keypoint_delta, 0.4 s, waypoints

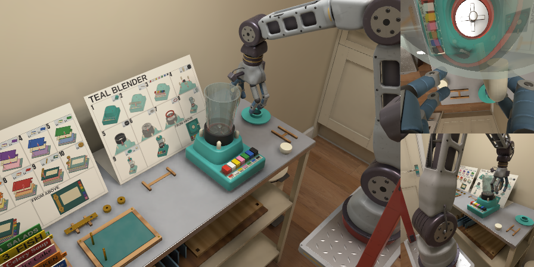R 172 721 1048, 0 100 1, -62 0 78, 63, tips 19 -38 147, 18 41 147, -18 38 147, -18 -37 146. Base. Camera 924, 2 63 77, 100 -2 0

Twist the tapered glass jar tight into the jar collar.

R503500495489500511512500491t500500500i500492499m500500500r500500500 B500500500
